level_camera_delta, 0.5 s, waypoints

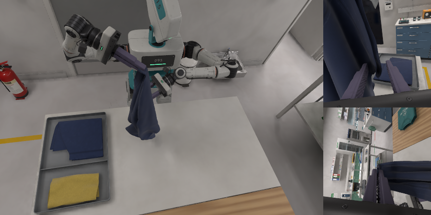R -17 529 529, 88 37 -29, -38 92 3, 3. L -29 847 617, -81 31 -50, -53 0 85, 46. Base. Camera 1194, 9 83 56, 99 -11 0

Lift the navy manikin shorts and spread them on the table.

R500499500500500500497 L500500500500500500482 B500500500
